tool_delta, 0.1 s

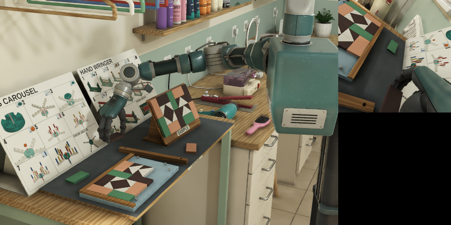R -186 656 1564, -1 100 -1, -59 -1 -81, 68, tips 15 2 124, 24 85 126, 7 85 125, -10 42 56, -22 42 51. Base. Camera 1609, 0 34 94, 100 -1 0

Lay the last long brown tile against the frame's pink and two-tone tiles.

R521505499500500520485t500515500i500493500m500494499r500502499l500500500 B500500500
